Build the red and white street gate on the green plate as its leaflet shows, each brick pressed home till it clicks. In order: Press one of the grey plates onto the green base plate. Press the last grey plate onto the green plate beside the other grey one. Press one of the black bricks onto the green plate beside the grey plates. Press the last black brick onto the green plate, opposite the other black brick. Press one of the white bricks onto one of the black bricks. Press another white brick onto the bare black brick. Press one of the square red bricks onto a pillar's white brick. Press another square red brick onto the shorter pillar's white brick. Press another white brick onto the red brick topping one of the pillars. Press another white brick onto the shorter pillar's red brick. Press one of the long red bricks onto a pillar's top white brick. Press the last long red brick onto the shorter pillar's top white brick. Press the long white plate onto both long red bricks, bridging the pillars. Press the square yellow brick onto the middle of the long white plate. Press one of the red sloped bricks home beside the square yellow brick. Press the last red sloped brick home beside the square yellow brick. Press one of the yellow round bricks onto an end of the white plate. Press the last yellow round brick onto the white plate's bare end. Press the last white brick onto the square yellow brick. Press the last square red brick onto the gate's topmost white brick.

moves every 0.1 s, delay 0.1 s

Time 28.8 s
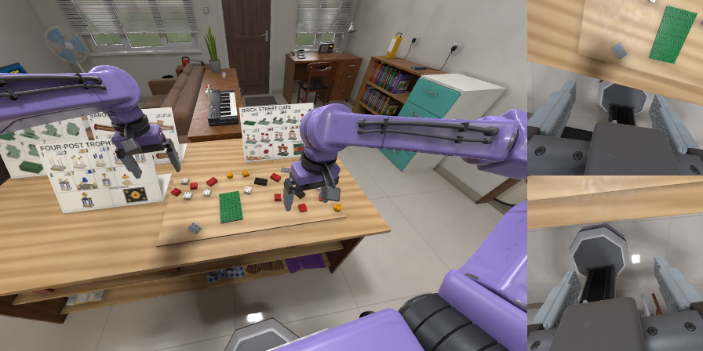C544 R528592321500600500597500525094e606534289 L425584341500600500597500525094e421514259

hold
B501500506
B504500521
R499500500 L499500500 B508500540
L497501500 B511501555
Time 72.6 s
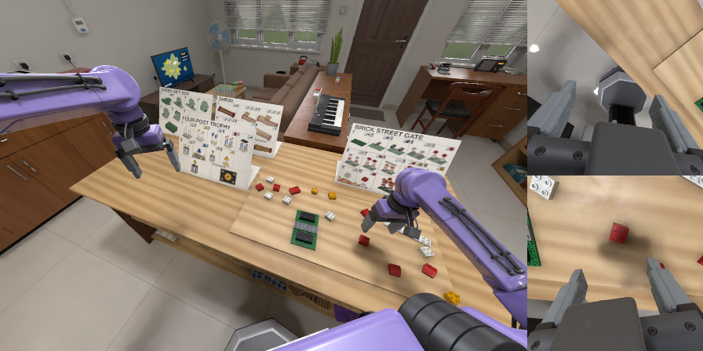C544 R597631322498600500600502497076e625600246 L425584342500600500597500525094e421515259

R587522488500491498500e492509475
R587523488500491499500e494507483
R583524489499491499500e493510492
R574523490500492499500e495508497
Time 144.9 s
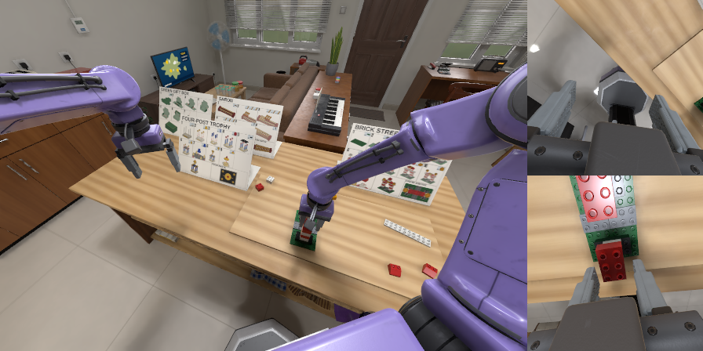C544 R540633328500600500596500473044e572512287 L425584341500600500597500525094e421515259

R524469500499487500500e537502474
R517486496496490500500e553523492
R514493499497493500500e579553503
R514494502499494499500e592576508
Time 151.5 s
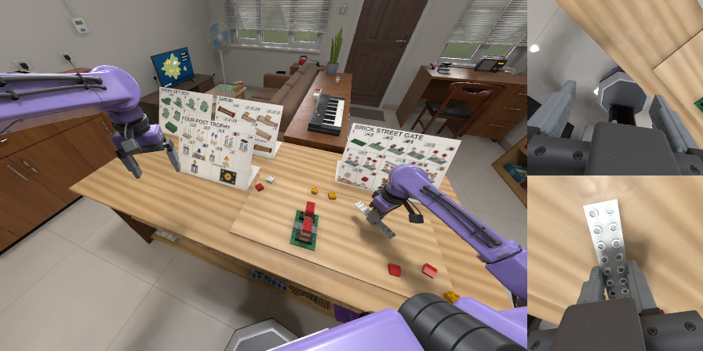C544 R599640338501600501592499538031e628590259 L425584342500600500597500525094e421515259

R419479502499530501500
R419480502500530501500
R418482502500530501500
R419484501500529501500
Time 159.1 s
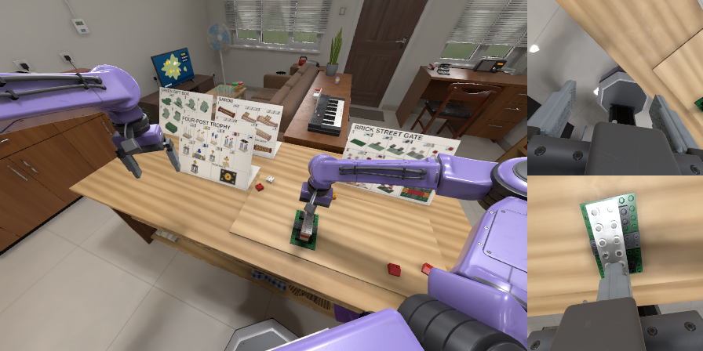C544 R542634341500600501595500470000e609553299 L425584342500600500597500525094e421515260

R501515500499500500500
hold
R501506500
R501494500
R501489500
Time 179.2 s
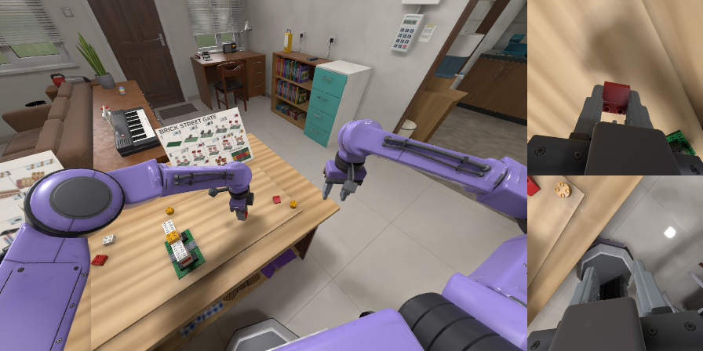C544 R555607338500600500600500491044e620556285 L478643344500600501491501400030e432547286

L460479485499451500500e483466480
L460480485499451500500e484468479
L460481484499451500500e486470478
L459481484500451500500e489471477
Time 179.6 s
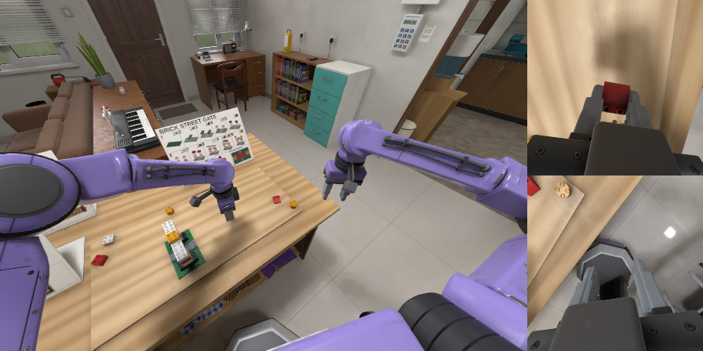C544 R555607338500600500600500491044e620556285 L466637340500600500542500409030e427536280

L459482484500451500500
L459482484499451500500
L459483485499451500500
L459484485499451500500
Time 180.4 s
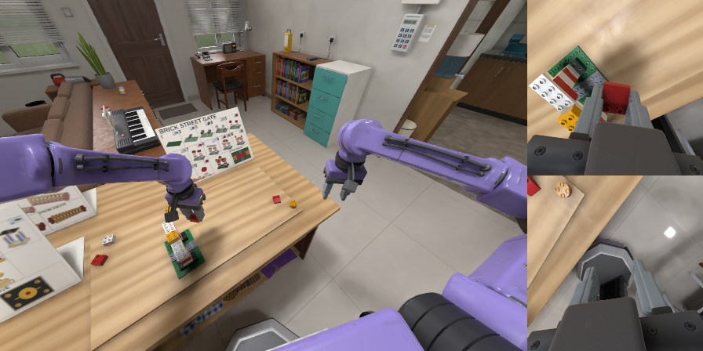C544 R555607338500600500600500491044e620556285 L441626330501600500600499491030e423520266

L458492484499452501500
L462496486499457500500e500490488
L467500488499463500500e498494492
L474507490500473500500
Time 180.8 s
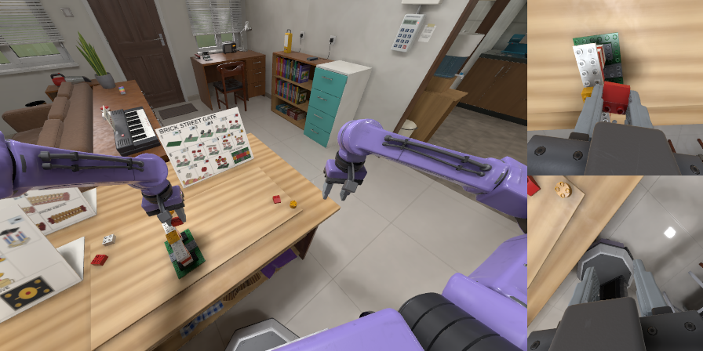C544 R555607338500600500600500491044e620556285 L428624325500600500591500541030e424515261

L481512492500483501500
L488510496
hold
L498503499500499500500
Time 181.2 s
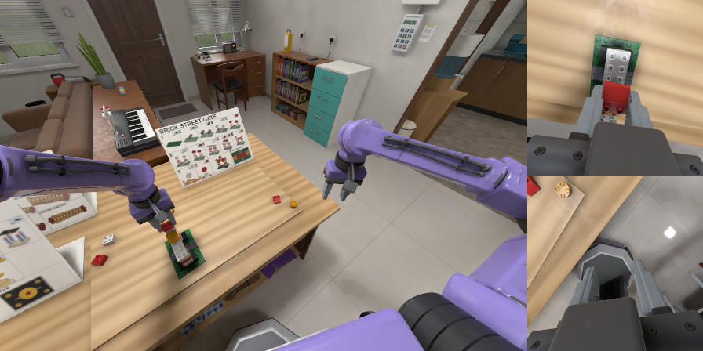C544 R555607338500600500600500491044e620556285 L421626323500600500579500561030e423515260

hold
hold
hold
L500506500
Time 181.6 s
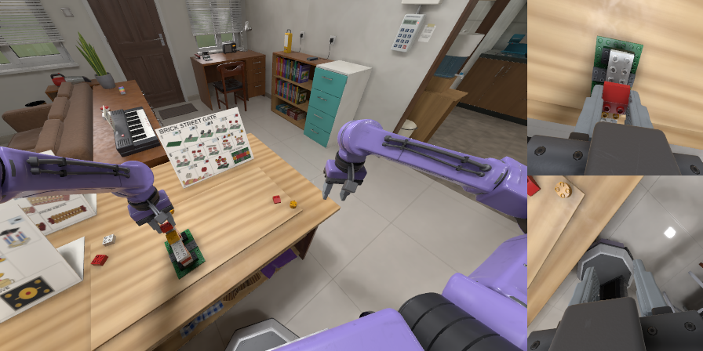C544 R555607338500600500600500491044e620556285 L421627322500600500578500562030e423515260

L501512501
L501516501
L501515500
L500512500
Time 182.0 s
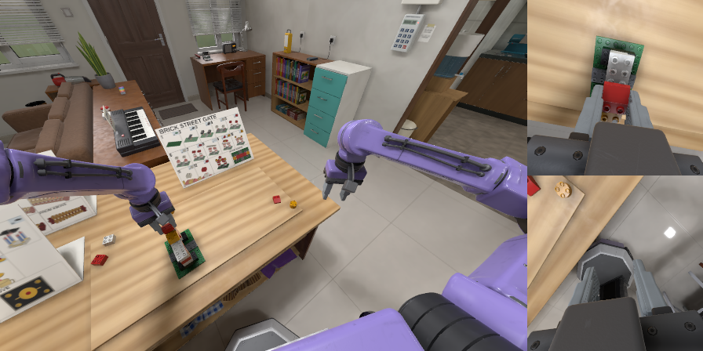C544 R555607338500600500600500491044e620556285 L421630322500600500578500562030e423516262

L500509499
hold
hold
hold
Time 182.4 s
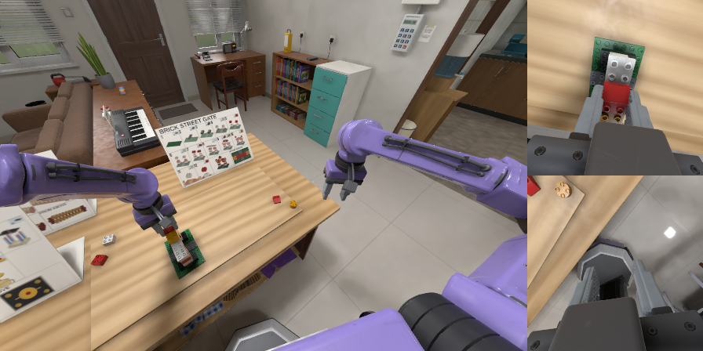C544 R555607338500600500600500491044e620556285 L421633323500600500578500562030e423518264

hold
L501502499
R500500500
L502502498
L502503498
L501507498
L500509499
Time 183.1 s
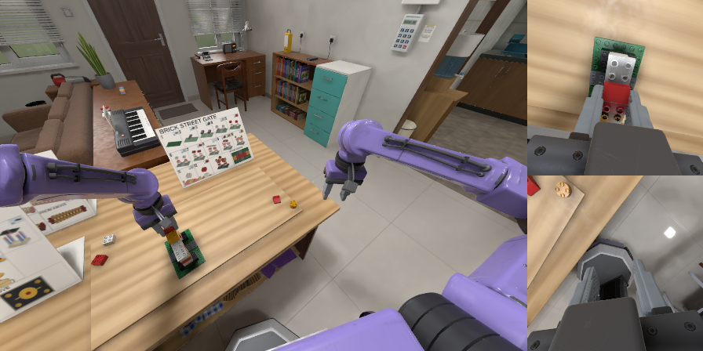C544 R555607338500600500600500491044e620556285 L421633322500600500578500562030e423518264

L500512499
L500513500
hold
hold
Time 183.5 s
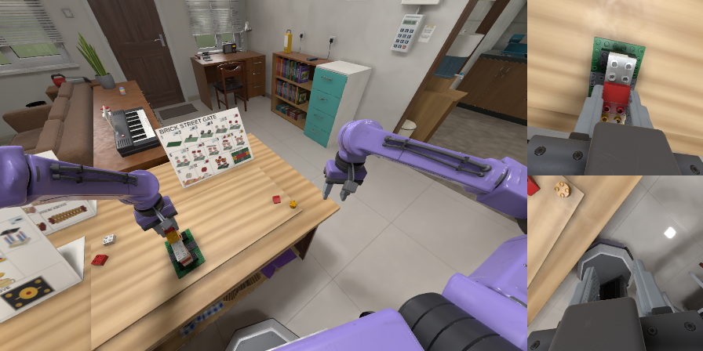C544 R555607338500600500600500491044e620556285 L421634323500600500578500562030e423518265

L500506499
L500502499
L500501499
hold
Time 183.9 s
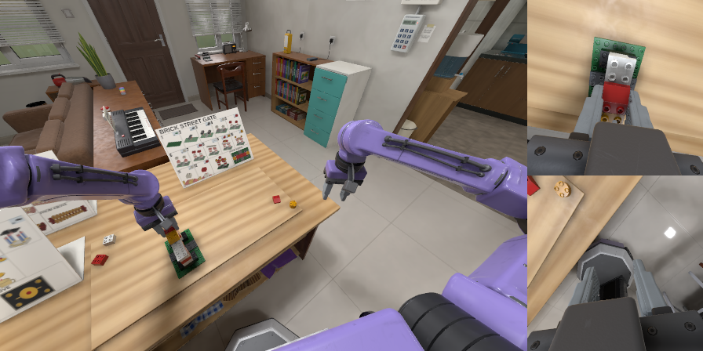C544 R555607338500600500600500491044e620556285 L421634323500600500578500562030e423518265

hold
hold
R491508508500498500500 L500501499499500500514
R482517517500495500500 L500498499
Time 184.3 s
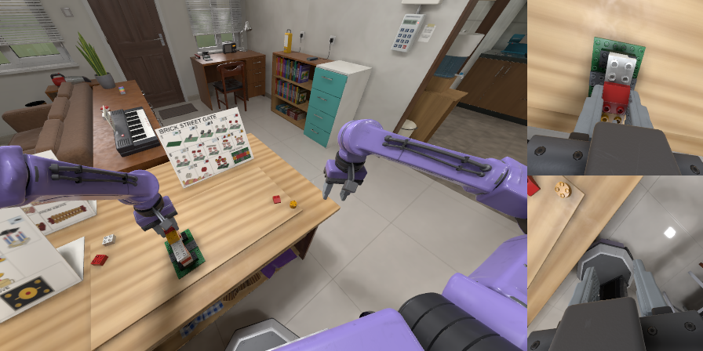C544 R555607338500600500600500491044e620556285 L421634322500600500578500562033e423518264

R471529528500492500500e473485533 L498486499
R462537537500490500500e463486542 L495471497
R457543541500489500500e455491548 L487454489500501499500
R454545543500488501500e450497549 L478443480
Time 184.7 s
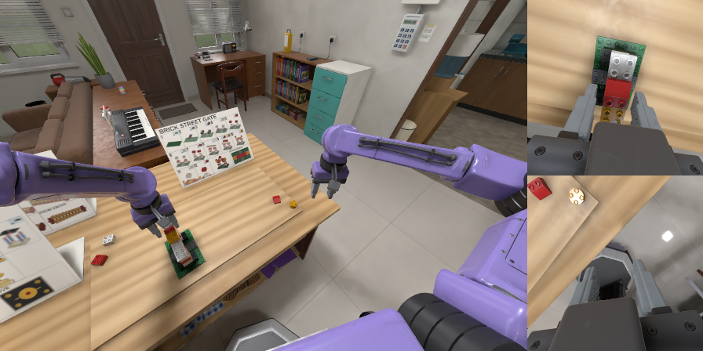C544 R547615346501600499600499498044e613552292 L420629321500600500578500562044e423516262

R453546544501488501500e448505547 L467442470500502499500
R452546544501488501500e445511544 L459447462500502500500
R452546544501488501500e443519541 L452457456499503500500
R453545543501488501500e443524536 L449466453e493485450
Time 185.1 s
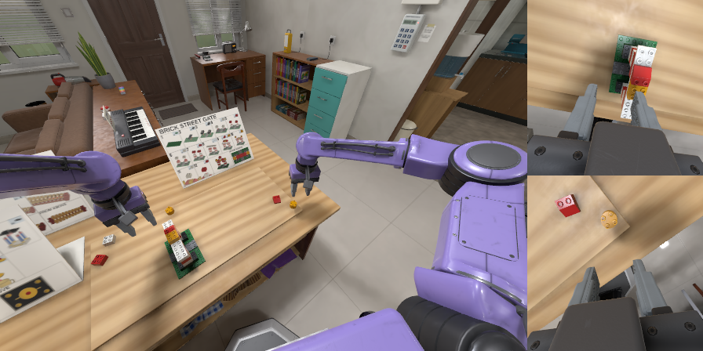C544 R534628358501600499600499509044e597551308 L412614314500600500579500561044e419509247

R461537535501490501500 L453477456498502500500e530484476
R470528527502492501500 L460485463499502500500e547486494
R479521520502494501500 L466490469e551491506
R484517517501496501500 L469492473e536496506
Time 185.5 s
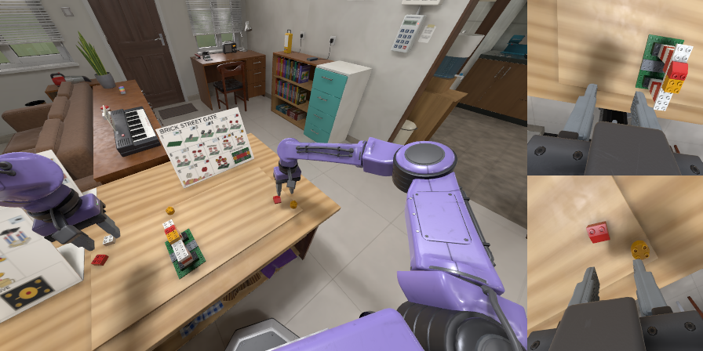C544 R521640370501600499598499521044e582558317 L397605300501600499581500559044e423504236

R485515515501497501500 L467498471500501501500e519498503
R485513513 L465504470500501500500e505500501
R489510509 L470510474500501500500e499501504
R494506505500499500500 L479513481e496502506
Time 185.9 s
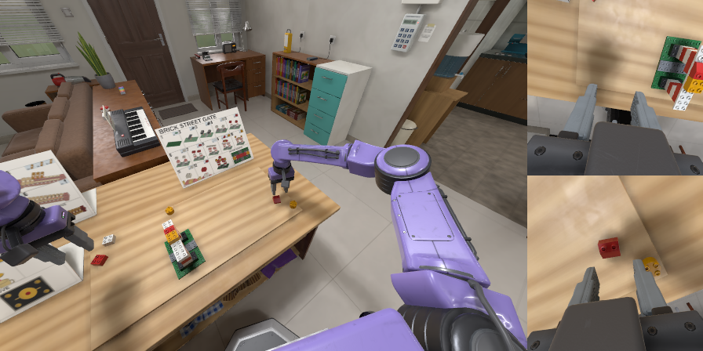C544 R516645375500600500597500524044e574562320 L387604291500600500582500558044e431503237

L489511489
hold
R500500500 L498503498
hold
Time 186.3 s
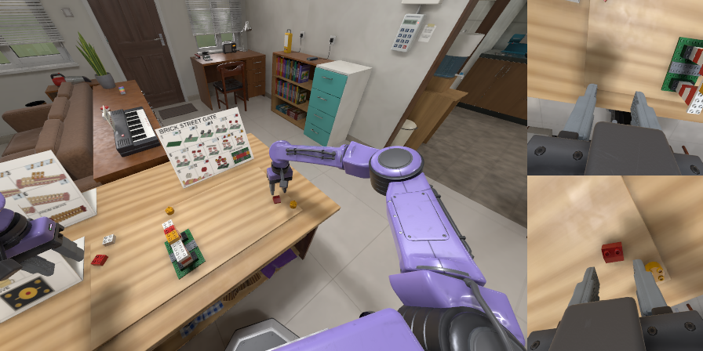C544 R515646376500600499597500525044e572563321 L383607287500600500582500557044e429503238

hold
hold
R499517499
R497533499501501500500
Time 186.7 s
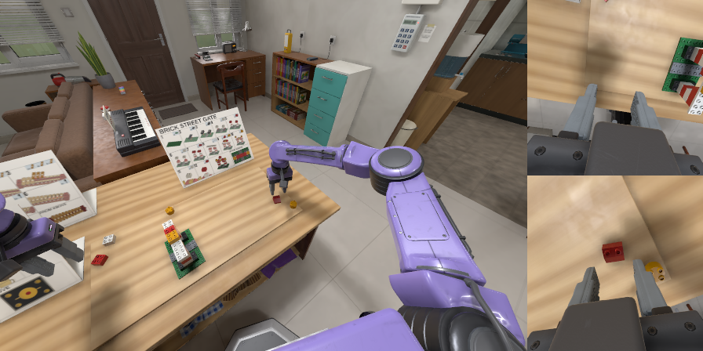C544 R515646376500600500597500525044e572563321 L382607287500600500582500557044e429503238

R497541499
R498537500
R499526500
R500517499
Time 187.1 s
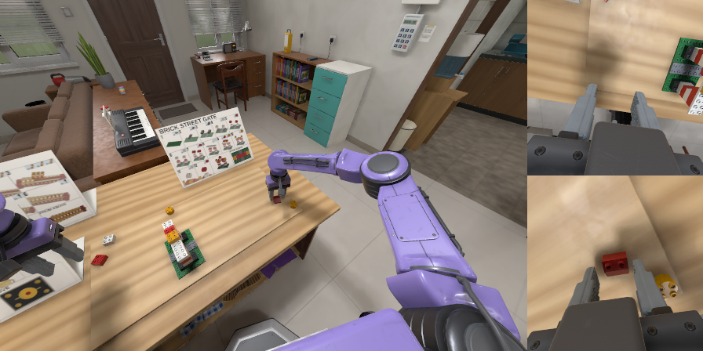C544 R515657375500600500597500524044e569568321 L382607287500600500582500557044e430503238

R500509500
hold
R500502500
hold
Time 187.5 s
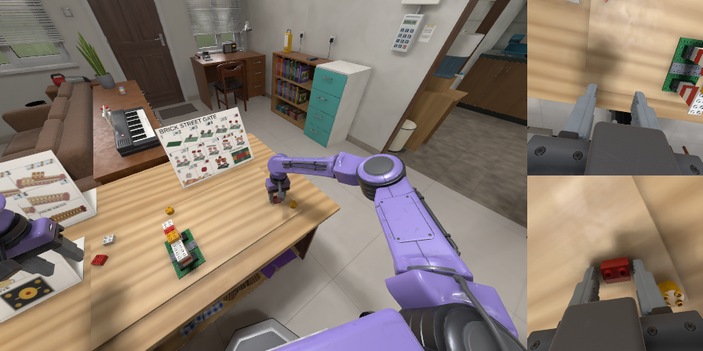C544 R515660376500600500597500524044e568570322 L382607287500600500582500557044e429503238

hold
hold
R500500500500501500460
R500500500500501500460
R500500500500500500466
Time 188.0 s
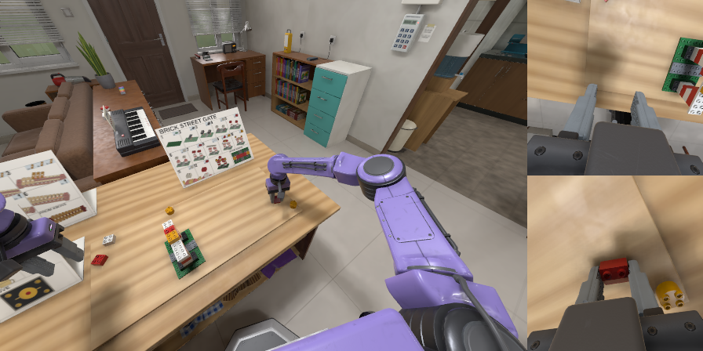C544 R515661376500600500597500524030e568570322 L382607287500600500582500557044e429503238

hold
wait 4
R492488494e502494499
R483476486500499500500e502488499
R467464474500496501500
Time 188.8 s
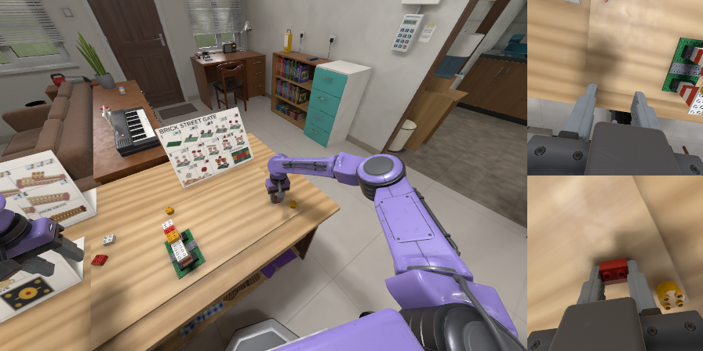C544 R514660375500600500597500524031e568570322 L382607287500600500582500557044e429503238

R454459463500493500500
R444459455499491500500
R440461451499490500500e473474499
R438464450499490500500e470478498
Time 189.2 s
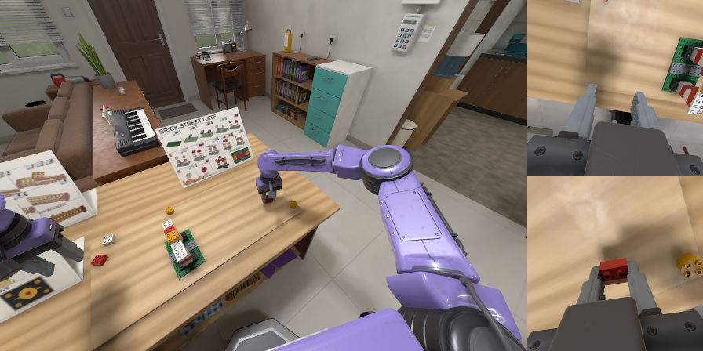C544 R502649366500600501596500529031e566562321 L382607287500600500582500557044e429503238

R437466449500490500500e466480497
R435468448500490500500e461482495
R435469448500490500500e456482493
R434471447500490500500e453485491
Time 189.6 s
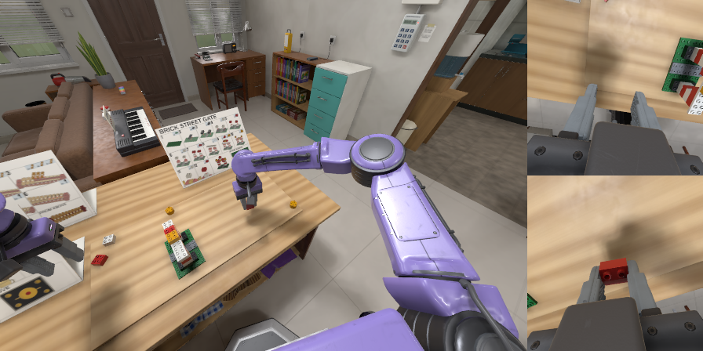C544 R483638350500600501592500539031e556555320 L382607287500600500582500557044e429503238

R434473447500490500500e450487488
R434476447500490500500e447491485
R433477447500490500500e445493481
R433480446500490500500e443498478
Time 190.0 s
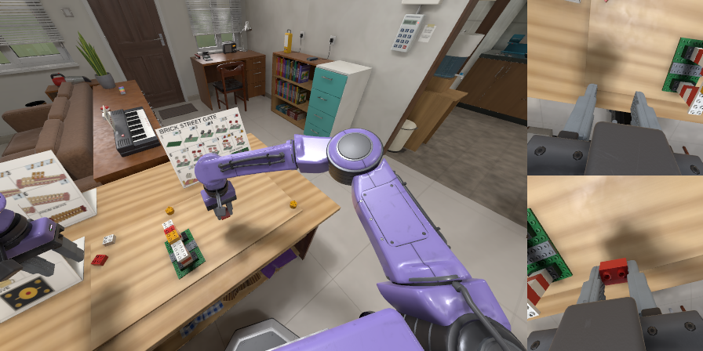C544 R463629334500600501587499549031e541551317 L382607287500600500582500557044e430503238

R433484446500490501500e442501475
R439490450500491501500e447506474
R447497457500492501500
R461505468
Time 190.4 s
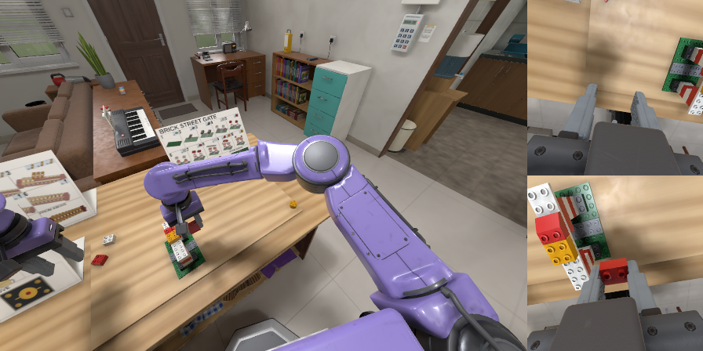C544 R442624318501600501582499558031e524551310 L382607287500600500582500557044e430503238

R474511479
R486511489500498501500
hold
hold
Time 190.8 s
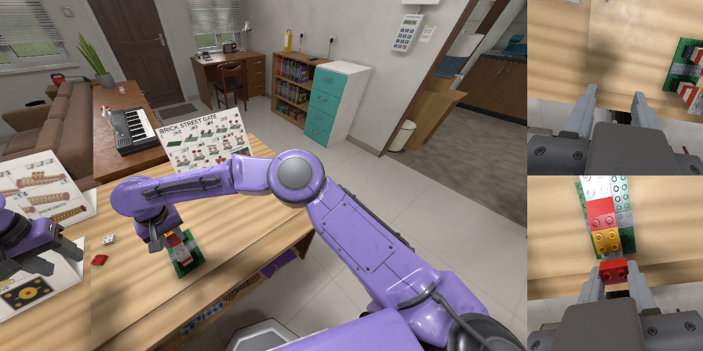C544 R432626310500600501579499562031e514554304 L382607287500600500582500557044e430503238

hold
hold
R501506500
R501512500
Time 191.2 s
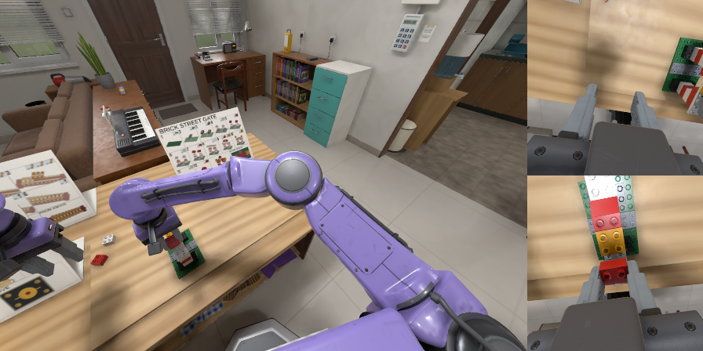C544 R431627309500600501578500562031e513554304 L382607287500600500582500557044e430503238

R501516500
R501516500
R500512500
R500509500
